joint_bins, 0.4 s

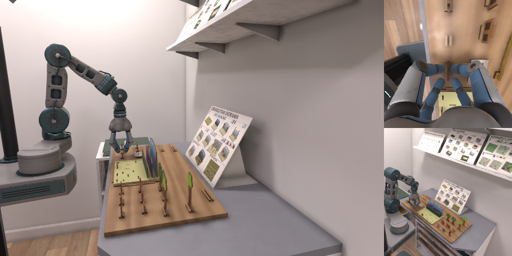R joints -71 73 1 132 0 47 53, 385 151 64, 0 0 -100, 58 -81 0, 28, tips 0 -24 157, 24 0 158, 0 23 157, -24 0 157. Torso joints 571. Base. Camera 200 -1030 410, 42 88 -20, 90 -43 1

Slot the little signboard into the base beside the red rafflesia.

128 127 132 130 128 122 128 44 128 128 128 128 128 128 128 128 128 128 128 128 128 128 128 128
